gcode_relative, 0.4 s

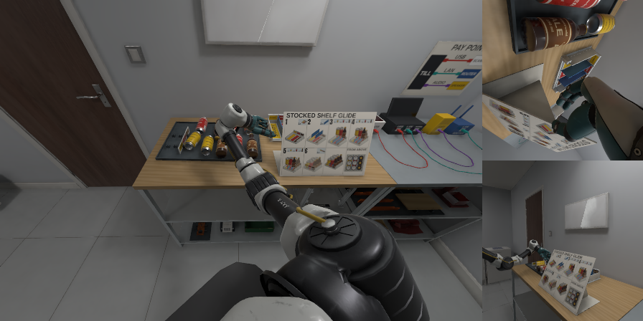R 444 -564 172, -72 -62 -30, 67 -54 -50, 27, tips 15 26 124, 24 68 125, 6 68 126, -10 40 66, -21 39 60. Base. Head -40 43. Camera 71 -58 602, 54 -47 -70, -64 -77 2

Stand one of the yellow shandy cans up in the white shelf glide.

G91 G1 X-33.3 Y-24.5 Z-5.5 A0.0 B0.0 C0.0 S27.6
